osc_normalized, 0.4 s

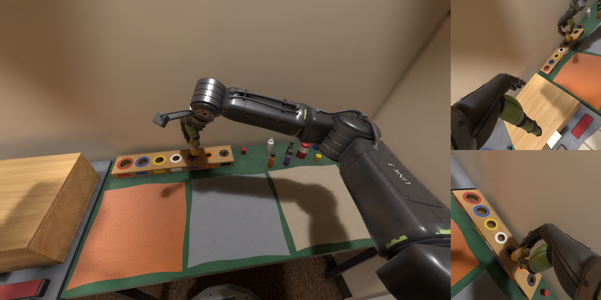R 533 33 111, 0 0 -100, 92 40 0, 19, tips 15 27 124, 24 61 125, 6 60 125, -10 43 56, -22 42 51. L 319 451 312, -1 0 -100, -94 34 1, 96, tips 15 12 123, 21 -106 124, 4 -106 125, -13 -107 122, -28 -104 102. Base. Head -8 45. Camera 102 -9 494, 70 -10 -71, -14 -99 0

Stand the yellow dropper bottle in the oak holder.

[0.045, 0.407, -0.004, -0.002, 0.000, 0.136, 0.92, 0.000, 0.000, 0.000, 0.000, 0.000, 0.000, 0.000, 0.000, 0.000, 0.000, 0.000, 0.000, 0.000, 0.000, 0.000, 0.000, 0.000, 0.000, 0.000, 0.000, 0.000, -1.00, 0.000, 0.000, 0.000, 0.000, 0.000, 0.000, 0.000, 0.000, 0.000, 0.000, 0.000, 0.000, 0.000, 0.000, 0.000, 0.000, 0.000, 0.000, 0.000, 0.000]
